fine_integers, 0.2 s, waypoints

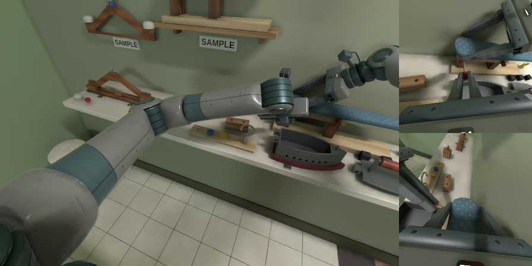R 839 -52 956, 17 71 -69, 98 -3 21, 85. L 742 -45 927, 70 -25 -67, -2 -94 33, 15. Base. Camera 134 32 1322, 70 30 -65, 39 -92 0
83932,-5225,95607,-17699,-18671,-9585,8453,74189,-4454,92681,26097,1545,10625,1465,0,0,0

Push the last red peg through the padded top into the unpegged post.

83947,-5243,95647,-17698,-18674,-9548,7454,74332,-4573,92644,26072,1242,10886,0,20,49,1
